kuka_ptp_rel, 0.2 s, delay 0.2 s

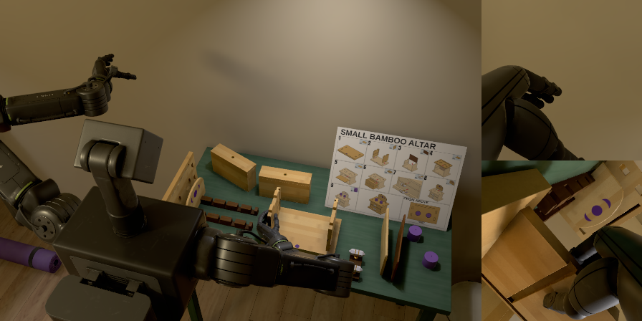R joints 35 45 -91 80 -109 -39 67, 527 -164 95, 100 3 2, -3 98 -17, 10, tips 12 26 105, 18 49 106, 4 48 106, -11 45 103, -23 44 91. L joints 154 62 -133 131 39 -75 152, 539 273 620, 86 -27 -43, -41 -87 -28, 81, tips 13 10 103, 18 -89 104, 3 -89 105, -11 -90 102, -24 -88 86. Torso joints 847. Base. Camera -416 -428 1342, 66 25 -70, 30 -95 -6

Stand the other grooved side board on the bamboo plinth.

R: PTP_REL {A1 -0.70, A2 0.55, A3 0.12, A4 1.07, A5 0.20, A6 -0.53, A7 -0.49}
R: GRIP(19.2)
R: SET_thumb({thumb_x 1.0, thumb_y -3.8, thumb_z 0.0})
R: SET_index({index_x 0.0, index_y 5.2, index_z 0.1})
R: SET_middle({middle_x 0.0, middle_y 5.0, middle_z -0.1})
R: SET_ring({ring_x 0.1, ring_y 5.8, ring_z -0.2})
R: SET_little({little_x 0.1, little_y 4.6, little_z 0.0})
L: PTP_REL {A1 0.06, A2 0.06, A3 0.00, A4 0.07, A5 0.01, A6 -0.04, A7 -0.03}
